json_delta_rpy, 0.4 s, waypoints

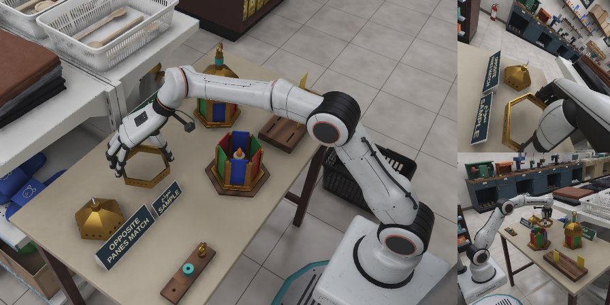R 778 184 71, 0 0 -100, 57 82 0, 135, tips 22 -14 176, 30 144 178, 6 141 178, -18 141 173, -39 138 151. Base. Camera 155 743 1059, 34 -57 -75, -83 -56 5

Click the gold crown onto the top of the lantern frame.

{"arm": {"position": {"x": -48.3, "y": -40.0, "z": 75.9}, "rotation": {"roll": 0.1, "pitch": 0.0, "yaw": -16.7}, "grip": 0.88, "thumb": {"thumb_x": -2.0, "thumb_y": 24.8, "thumb_z": 4.9}, "index": {"index_x": 0.0, "index_y": -12.3, "index_z": 3.0}, "middle": {"middle_x": 0.1, "middle_y": -9.0, "middle_z": 0.7}, "ring": {"ring_x": 0.1, "ring_y": -5.7, "ring_z": 0.8}, "little": {"little_x": -0.3, "little_y": 1.9, "little_z": -0.5}}, "base": {"forward": -0.1, "left": 0.0, "turn_left": 0.0}}
